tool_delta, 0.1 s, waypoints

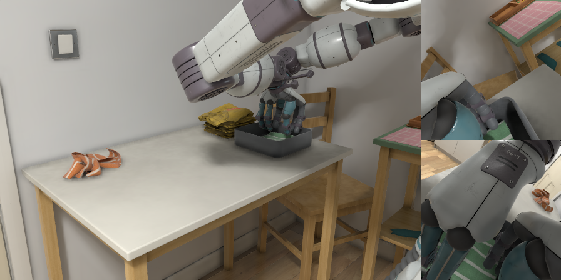R 230 379 1378, 1 100 1, -72 1 -69, 21, tips 21 37 153, 30 79 155, 6 79 154. L 291 378 1315, 0 100 1, -72 0 -69, 21, tips 21 -37 153, 30 -79 155, 5 -79 155. Camera 439, 0 30 95, 100 0 0

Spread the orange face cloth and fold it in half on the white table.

R499501467500500500506t500497500i500503500m500503500 L500502466501500499506t500503500i500497500m500497500
